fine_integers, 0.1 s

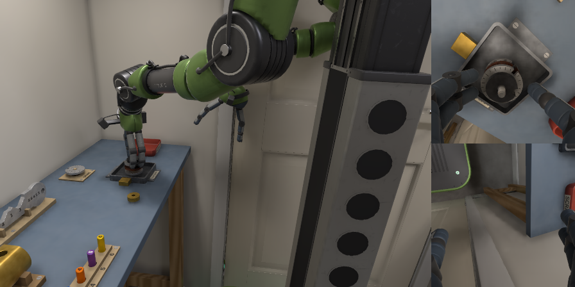R 201 -222 112, 35 0 -94, 94 0 35, 126, tips 0 -75 146, 12 74 147, -12 74 147. L 433 -79 51, 0 0 -100, 57 -82 0, 57, tips 0 38 145, 12 -36 146, -12 -36 146. Base. Camera 139 626 385, 8 -93 -36, -99 -10 4
20125,-22168,11188,20249,20342,3620,12610,0,-7486,14558,1152,7367,14672,-1152,7367,14673,43323,-7859,5093,-29968,-9424,9,5691,0,3779,14541,1151,-3618,14630,-1152,-3626,14640,0,0,0

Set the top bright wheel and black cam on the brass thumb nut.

20150,-22200,11174,20251,20343,3627,12610,0,-7483,14560,1151,7361,14675,-1151,7361,14675,43327,-7816,4638,-29986,-9437,5,5720,0,3771,14528,1152,-3710,14629,-1151,-3712,14641,-3,0,0
